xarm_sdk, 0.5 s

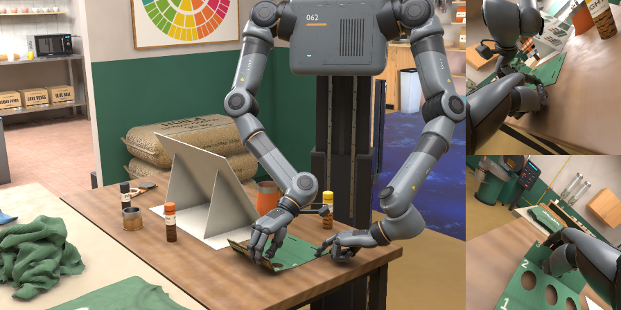R 538 -107 833, 26 -17 -95, 80 -51 31, 8, tips 17 46 120, 26 74 124, 6 67 124, -13 40 62. L 436 68 789, 1 -33 -94, -3 94 -33, 0, tips 35 -77 95, 29 -110 120, 6 -40 65, -13 -37 59. Base. Camera 1749 239 1459, -91 -32 -26, -32 95 -3
right.set_servo_cartesian([537.9, -107.3, 833.4, 161.8, 0.1, 57.7])
right.set_gripper_position(72)
right.move_thumb(17.1, 45.8, 120.3)
right.move_index(26.0, 74.1, 123.7)
right.move_middle(5.6, 66.9, 123.6)
right.move_ring(-13.2, 40.4, 62.0)
left.set_servo_cartesian([435.7, 67.8, 789.4, -160.7, 0.1, -178.4])
left.set_gripper_position(0)
left.move_thumb(35.0, -77.1, 94.7)
left.move_index(29.5, -109.6, 120.5)
left.move_middle(5.6, -40.0, 64.9)
left.move_ring(-13.0, -37.4, 59.3)
base.move(0.0, 0.0, 0.0)

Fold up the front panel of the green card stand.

right.set_servo_cartesian([540.0, -107.5, 830.6, 161.9, 0.3, 57.8])
right.set_gripper_position(122)
right.move_thumb(17.0, 40.9, 120.8)
right.move_index(26.3, 74.0, 123.7)
right.move_middle(5.6, 68.9, 123.6)
right.move_ring(-13.2, 40.4, 62.2)
left.set_servo_cartesian([437.5, 73.7, 772.7, -164.8, 0.2, -177.6])
left.move_thumb(35.1, -77.4, 94.3)
left.move_index(26.5, -83.3, 125.7)
left.move_middle(5.6, -39.9, 65.6)
left.move_ring(-12.8, -37.4, 59.2)
